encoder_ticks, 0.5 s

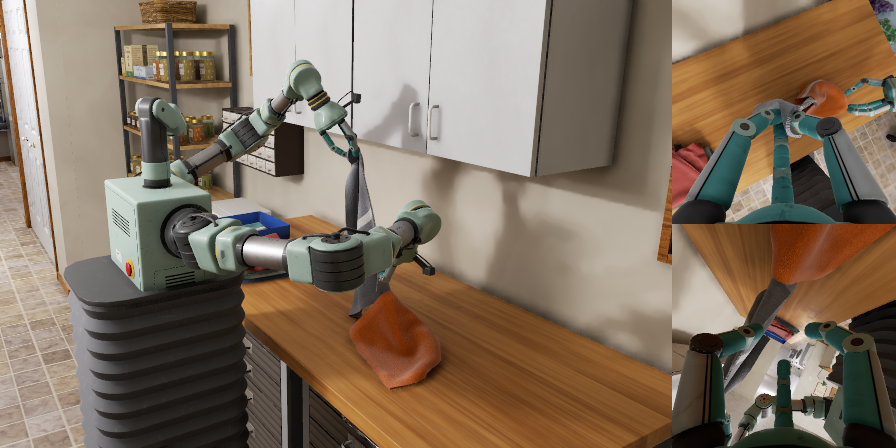R joints 108 74 -104 100 -64 72 4, 482 -296 249, 21 74 -64, -98 20 -9, 54, tips 0 -35 146, 31 17 146, -30 17 147. L joints 111 8 -59 77 -141 125 -58, 550 -50 476, 45 -32 -83, -1 -94 35, 0, tips 0 9 148, 7 -4 148, -3 -7 148. Torso joints 481. Base. Camera -417 -1452 765, 53 80 -28, 84 -55 1
3272,2894,870,3189,1325,2864,2097,54,0,-35,146,31,17,146,-30,17,147,3315,2137,1380,2927,445,3471,1387,0,0,9,148,7,-4,148,-3,-7,148,481,0,0,2048

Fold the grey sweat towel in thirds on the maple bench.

3255,2949,878,3275,1353,2741,2211,54,0,-35,146,31,17,146,-30,17,146,3344,2101,1363,2847,447,3467,1580,31,0,-17,132,-24,14,124,23,14,124,480,0,0,2048
